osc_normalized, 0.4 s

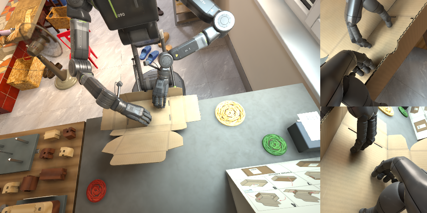R 530 -35 17, 1 0 -100, 31 95 1, 70, tips 15 4 125, 21 87 125, 4 90 125, -12 90 122, -27 91 108. L 440 74 14, 7 -3 -100, -88 46 -8, 72, tips 14 -2 124, 21 -89 125, 4 -89 125, -13 -90 122, -28 -92 108. Base. Camera 920 167 802, -48 -11 -87, 10 98 -17

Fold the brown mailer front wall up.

[-0.003, 0.001, 0.017, 0.000, 0.000, 0.000, -0.29, 0.002, -0.028, -0.002, 0.002, 0.018, -0.001, -0.001, 0.009, -0.002, 0.000, 0.000, 0.000, 0.000, 0.000, 0.000, -0.005, 0.000, -0.004, 0.000, 0.000, 0.000, -0.41, 0.007, -0.026, 0.004, -0.004, 0.020, 0.003, 0.003, 0.009, 0.000, 0.000, 0.027, 0.000, -0.001, 0.026, 0.006, 0.000, 0.000, 0.000]
